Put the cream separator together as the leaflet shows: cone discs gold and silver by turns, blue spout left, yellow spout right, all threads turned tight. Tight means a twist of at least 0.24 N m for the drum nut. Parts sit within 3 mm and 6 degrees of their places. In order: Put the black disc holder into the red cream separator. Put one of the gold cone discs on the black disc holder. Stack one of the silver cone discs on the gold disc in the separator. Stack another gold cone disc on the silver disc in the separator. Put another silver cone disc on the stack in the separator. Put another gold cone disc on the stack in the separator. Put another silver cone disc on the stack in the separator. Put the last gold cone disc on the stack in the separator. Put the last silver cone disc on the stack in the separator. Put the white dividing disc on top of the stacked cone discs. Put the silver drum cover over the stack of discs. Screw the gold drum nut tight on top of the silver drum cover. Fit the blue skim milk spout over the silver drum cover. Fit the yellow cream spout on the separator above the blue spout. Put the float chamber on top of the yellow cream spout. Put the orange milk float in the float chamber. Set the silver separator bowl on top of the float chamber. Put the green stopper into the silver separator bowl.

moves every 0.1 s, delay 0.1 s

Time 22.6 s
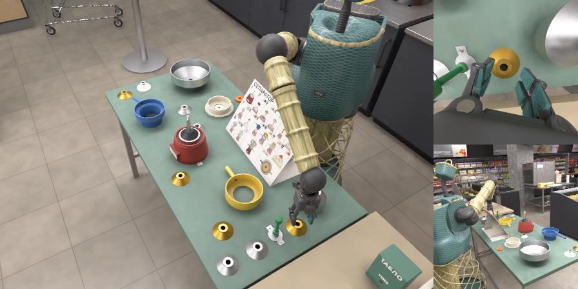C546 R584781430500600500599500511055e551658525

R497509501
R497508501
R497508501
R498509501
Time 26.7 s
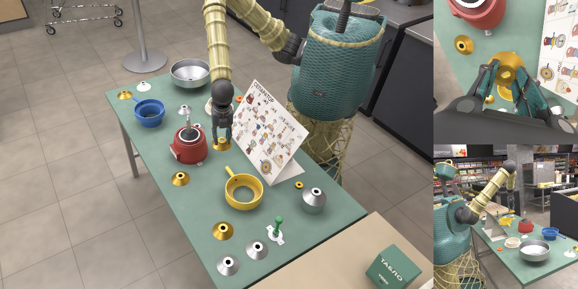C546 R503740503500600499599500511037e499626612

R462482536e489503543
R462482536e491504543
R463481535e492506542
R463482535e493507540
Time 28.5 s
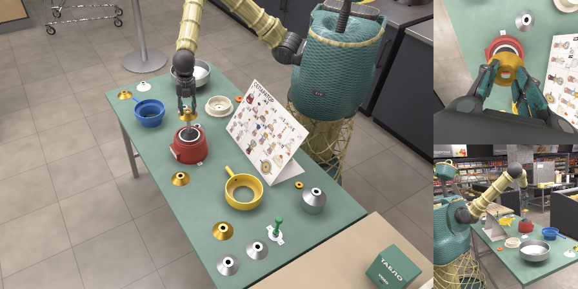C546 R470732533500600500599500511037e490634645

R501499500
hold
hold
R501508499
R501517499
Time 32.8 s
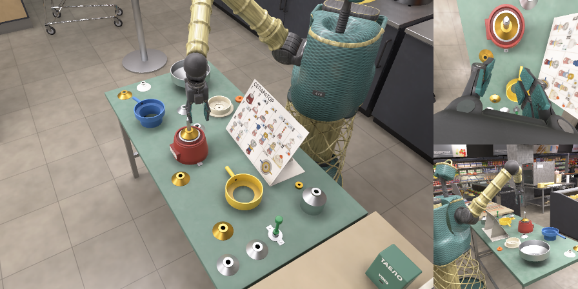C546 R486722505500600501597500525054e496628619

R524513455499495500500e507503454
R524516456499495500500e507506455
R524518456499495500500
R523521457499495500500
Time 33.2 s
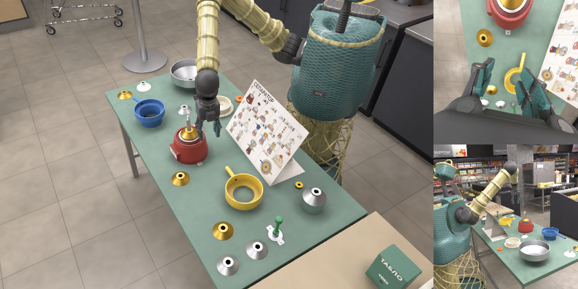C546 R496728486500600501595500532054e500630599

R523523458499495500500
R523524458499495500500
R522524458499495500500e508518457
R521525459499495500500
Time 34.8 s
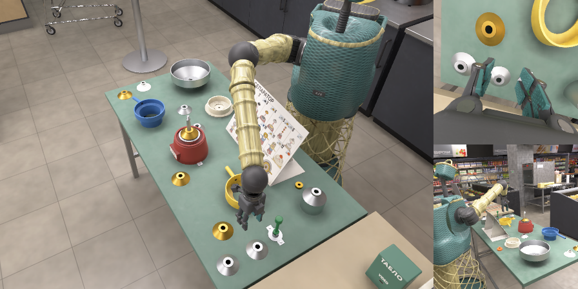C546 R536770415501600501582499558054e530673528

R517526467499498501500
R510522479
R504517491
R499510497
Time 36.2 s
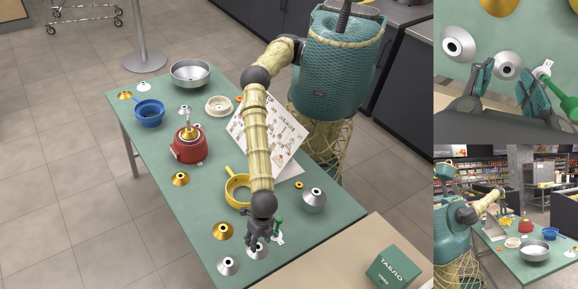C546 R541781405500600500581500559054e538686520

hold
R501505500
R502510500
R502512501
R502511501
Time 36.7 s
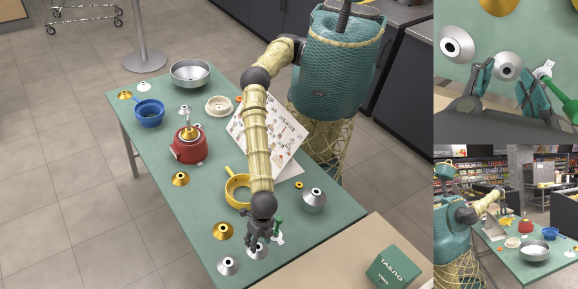C546 R541784405500600500581500559054e538688519

R501513501
R501514500
R500511500
R500505500
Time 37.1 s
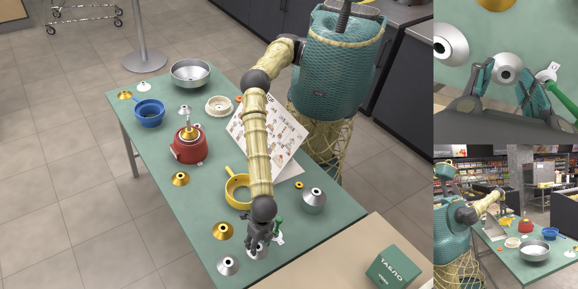C546 R541789405500600500581500559054e538691518

hold
hold
R500500500500500500474
hold
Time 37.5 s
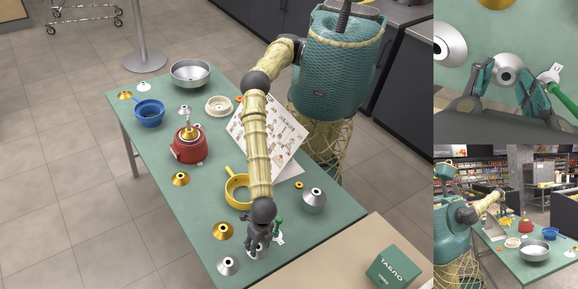C546 R541790405500600500581500559054e538691518

hold
hold
hold
hold
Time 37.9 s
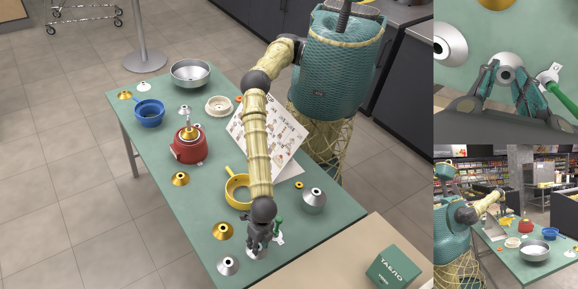C546 R541789405500600500581500559035e538691518

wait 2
R500498500
R500488501e496493505
R497475507
R492464516
R486463527
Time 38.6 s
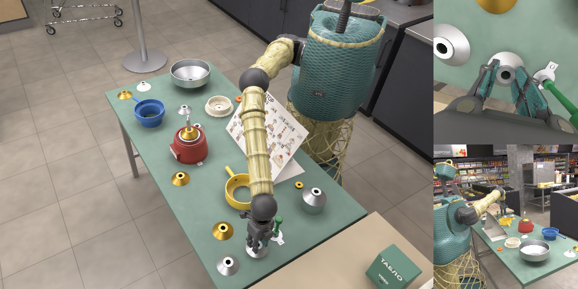C546 R540783408500600500580500559035e535683522

R481470536
R478476541
R477479543e468467537
R476480544
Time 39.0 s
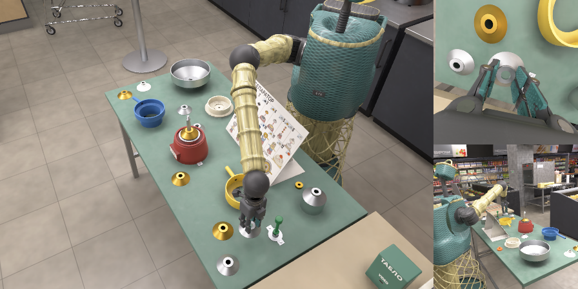C546 R532770423499600499581501559035e522665536

R476481544
R476481545
R476481545
R476481544
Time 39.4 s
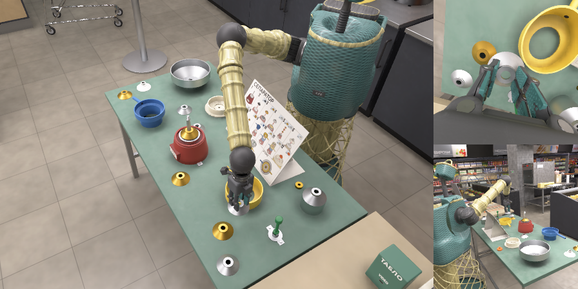C546 R521762442500600499581501559035e512653553

R476482544e477480542
R476482544
R476481545
R476481545
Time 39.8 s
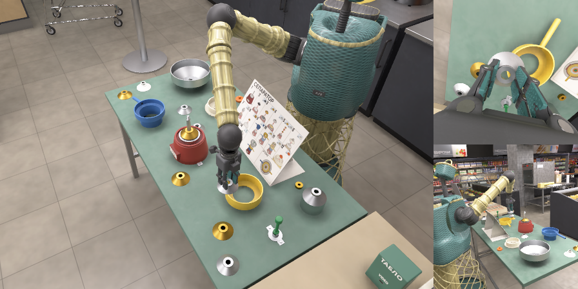C546 R511755460500600499581500559035e502644571

R477481544
R476482544e483490547
R476482544
R476482545
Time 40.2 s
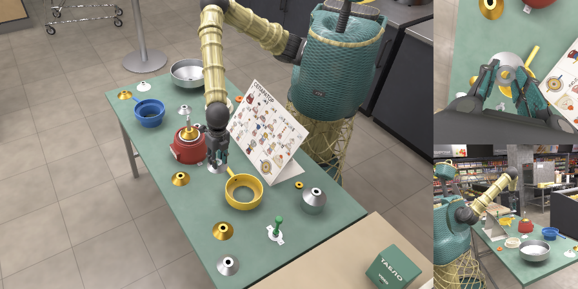C546 R500747479500600499581500559035e495639591

R476481544
R477481544
R476481544e488498550
R475481545
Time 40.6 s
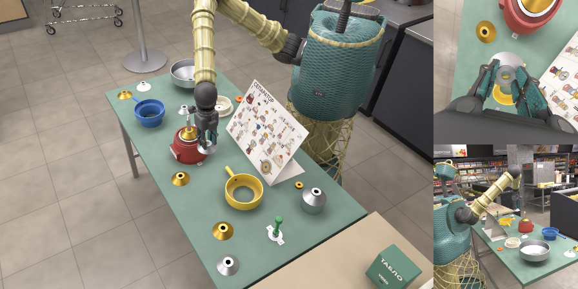C546 R490739498500600499581500559035e490636613

R476481545
R476481544
R476481544e493506549
R476485543
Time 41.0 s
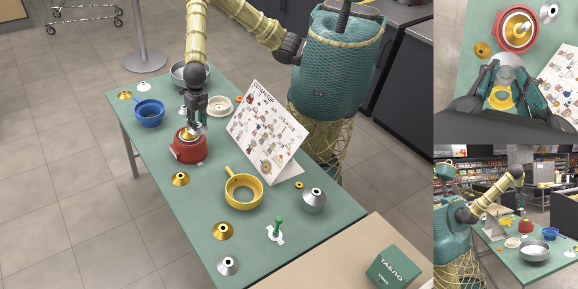C546 R479731517500600499581500559035e486637634

R477491543
R482499533501500500500
R491508517
R497512505
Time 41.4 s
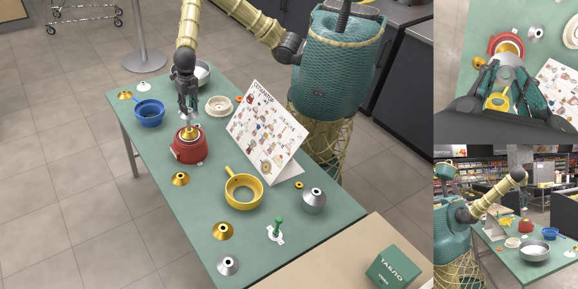C546 R471728532501600499581500559035e484641648

R499509501
R500503501
hold
hold
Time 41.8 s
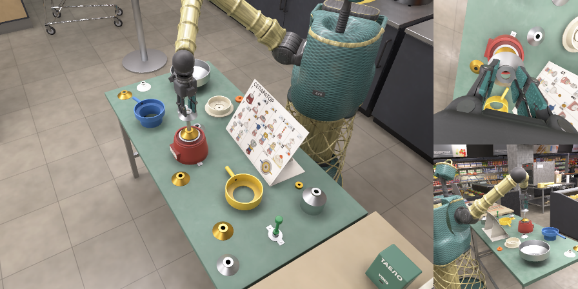C546 R470732533500600500581500559035e484642648

hold
hold
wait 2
R501499499
hold
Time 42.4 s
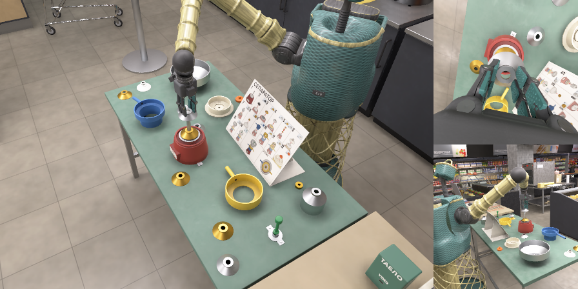C546 R470732533500600500581500559035e484642648

hold
hold
R501507500e497505501
R501516500e495508499
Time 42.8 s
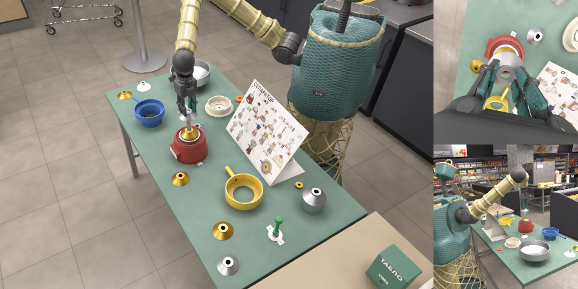C546 R470733533500600500581500559035e483642648

R501523500e494508497
R501526500
R501527500
R501527500
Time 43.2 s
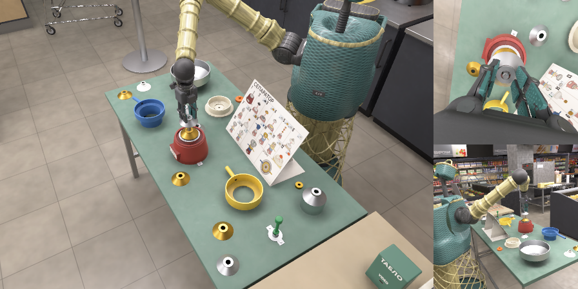C546 R470744533500600500581500559035e481645645

R501527500
R500527500e493510495
R500522500
R501517500
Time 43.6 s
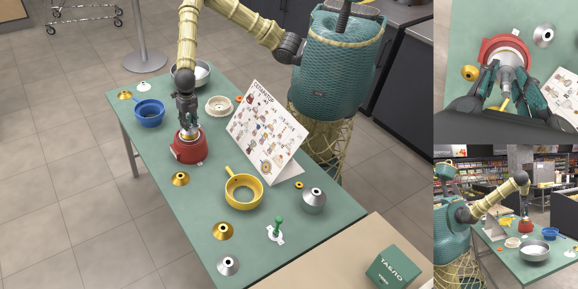C546 R470755533500600500581499559035e479649642

R501510500
R501504499
R501501500
R501501500
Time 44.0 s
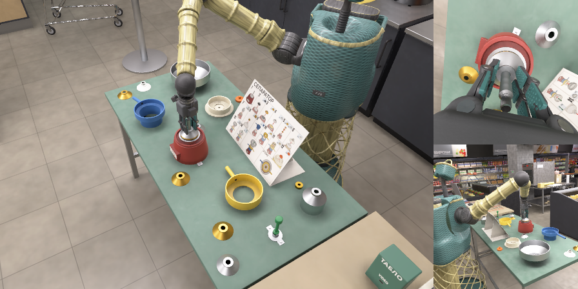C546 R470758533500600500581500559035e478649641

hold
hold
R501500500
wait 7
R501500500500500500519
hold
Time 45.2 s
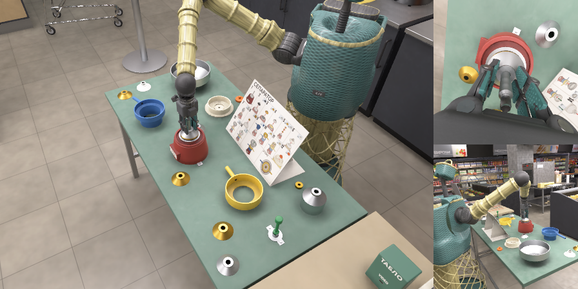C546 R470758533500600500581500559040e478649641

R500499500
hold
R500497500
R501490499
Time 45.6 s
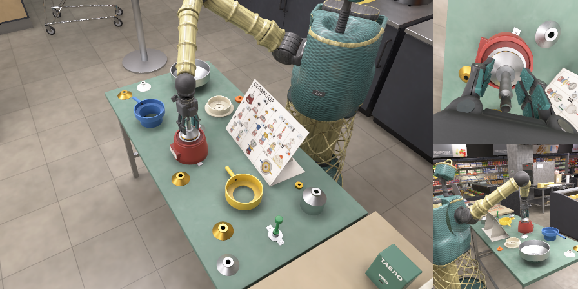C546 R470757533500600500581500559054e478649642

R501479499
R502465498
R503455495e509488507
R504451489e509486501
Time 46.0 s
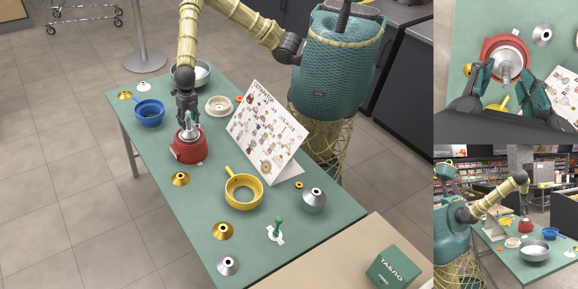C546 R471744532500600500581500559054e481645644

R506453482e511483491
R510462471e512481477
R514472461e511483465
R516486454e510487456
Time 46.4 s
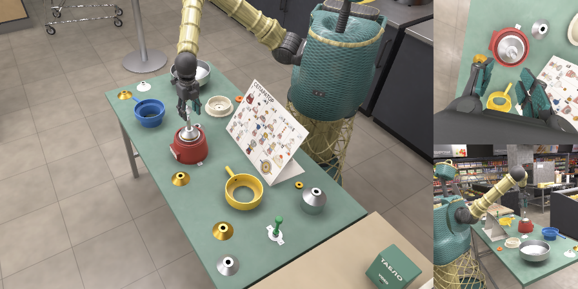C546 R475727521500600500581500559054e486638636

R517498452e509491452
R517508452e508496450
R517514452e507500451
R516520453e506505452
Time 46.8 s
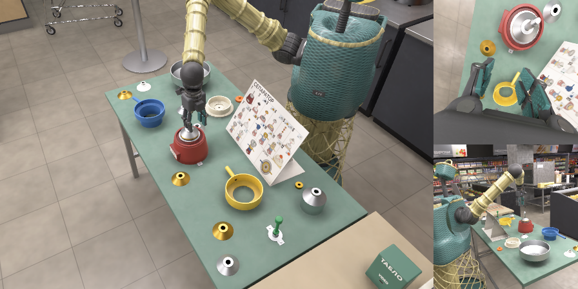C546 R482729500500600501581499559054e490635614

R515523455
R515525456
R515526456
R515528457
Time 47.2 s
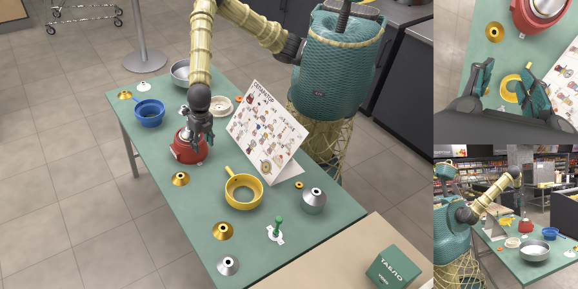C546 R489739481500600501580499559054e494639592

R515528458e507518457
R514528458
R513529458
R514529458
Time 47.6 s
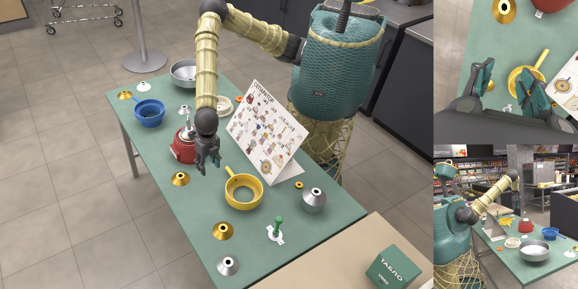C546 R495751462500600501580499559054e499647573

R515528458
R514528458
R514528458
R514529459e514532462
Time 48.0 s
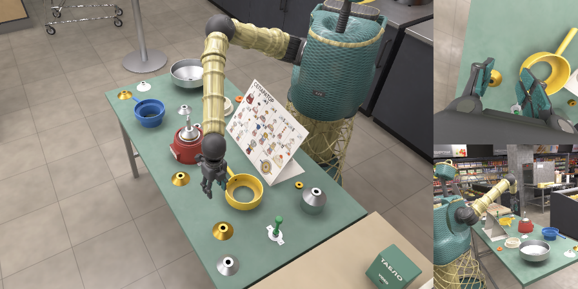C546 R502763444500600501580499559054e506658554

R514529459
R512529461
R510527466
R507523479
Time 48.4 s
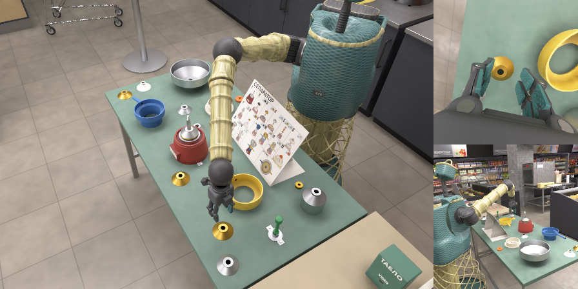C546 R508775428501600501580499559054e514673539

R502517491
R499510497
R499505499
hold
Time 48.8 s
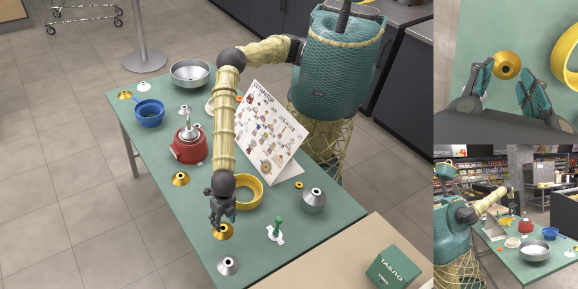C546 R509781425500600500580500559054e515677536

hold
hold
hold
hold
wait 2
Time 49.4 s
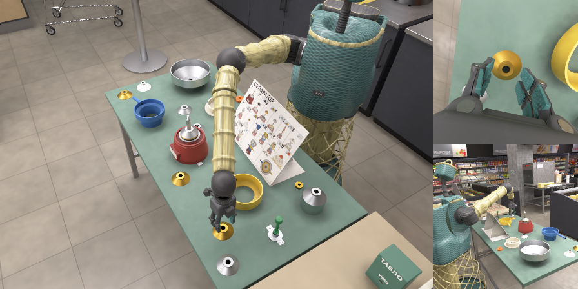C546 R509781425500600500580500559054e515677536

R500500501
hold
R500500500
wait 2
R500505500
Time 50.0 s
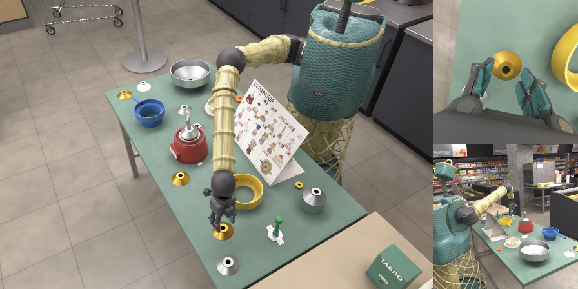C546 R509781425500600500580500559054e515677536

R501514499
R502520499
R501519499
R500513500
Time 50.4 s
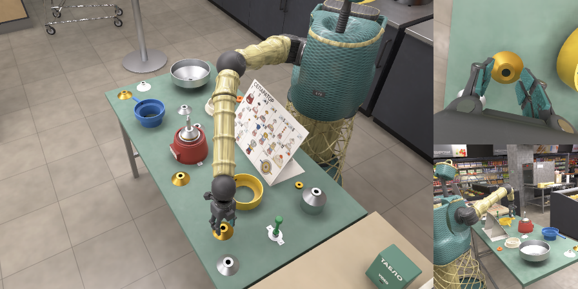C546 R509788425500600500580500559054e516681534

R500508501
R501503500
hold
R501499500500500500474
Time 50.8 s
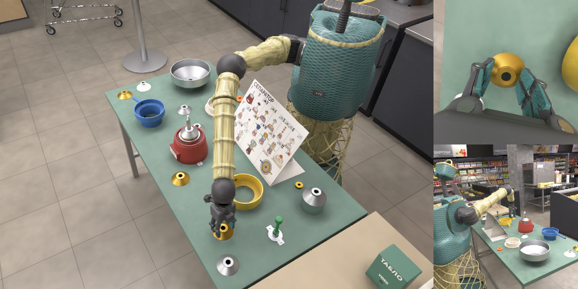C546 R509790425500600500580500559054e516682534

hold
R500500500
hold
hold
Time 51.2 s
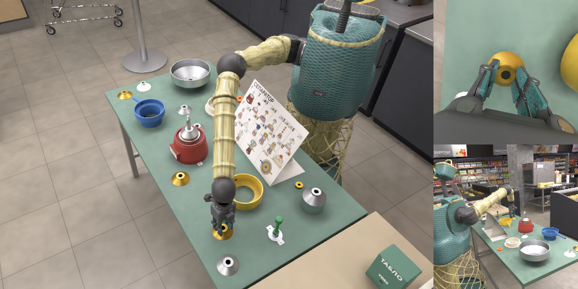C546 R509789425500600500581500559036e516682534

R500503500500500500492
R500501500
R499492502e496495505
R497481508e492486512
R492472522
R489471536
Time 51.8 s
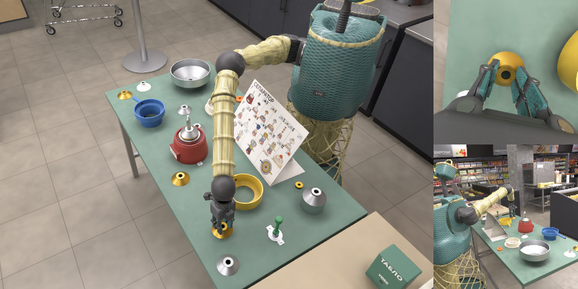C546 R508785427500600500581500559036e512675539

R486471543
R485472545
R485472546
R484472546e481471544
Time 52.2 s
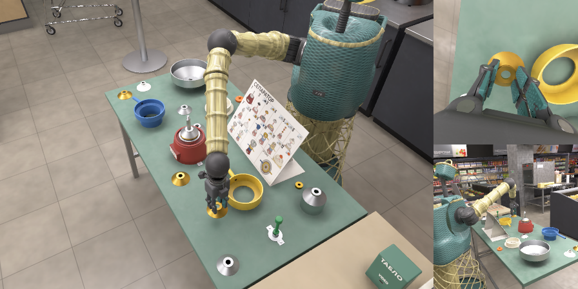C546 R502773445500600499580501559036e504659556

R484472546e481474545
R484472546e484476545
R485472546e486477546
R485472546e487479547
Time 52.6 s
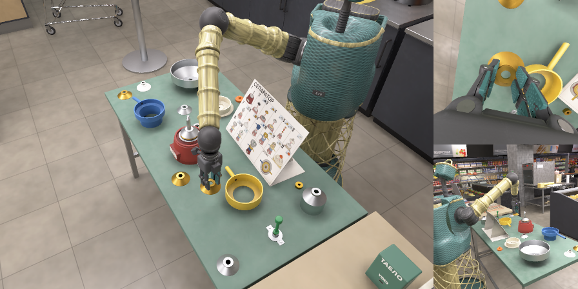C546 R494761465500600499581500559036e496649576

R484472546e488480548
R484473546e489483549
R485473546
R485472546
